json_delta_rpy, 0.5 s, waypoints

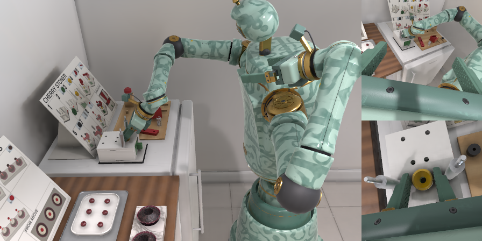R 610 -25 86, 63 -7 -77, -11 -99 0, 38. L 189 285 455, 66 -68 -33, -72 -70 1, 110. Base. Camera 404 1105 831, -1 -85 -53, -100 5 -7

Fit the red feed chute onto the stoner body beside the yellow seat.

{"right": {"position": {"x": -18.5, "y": -1.0, "z": 29.6}, "rotation": {"roll": -0.1, "pitch": 0.2, "yaw": 3.8}}, "left": {"position": {"x": -0.1, "y": -0.1, "z": 0.1}}, "base": {"forward": 0.2, "left": -0.1, "turn_left": 0.0}}
